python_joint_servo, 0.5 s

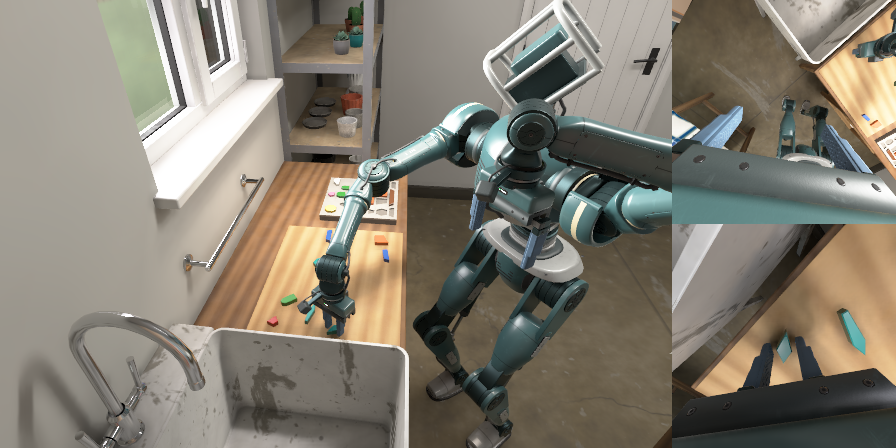R joints 78 3 -106 46 -86 70 20, 571 -50 28, -1 0 -100, 39 -92 0, 32. L joints 149 47 -119 102 -50 100 -132, 381 239 451, 0 0 -100, 0 -100 0, 110. Torso joints 401. Base. Camera 867 614 887, -35 -74 -58, -90 44 -3
right.servo_j([1.368, 0.061, -1.850, 0.796, -1.508, 1.228, 0.350])
right.gripper.move(0.032)
left.servo_j([2.605, 0.827, -2.079, 1.772, -0.874, 1.753, -2.309])
left.gripper.move(0.110)
torso.move(0.401)
base.move(0.000, 0.000, 0.000)

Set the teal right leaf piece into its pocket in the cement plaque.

right.gripper.move(0.000)
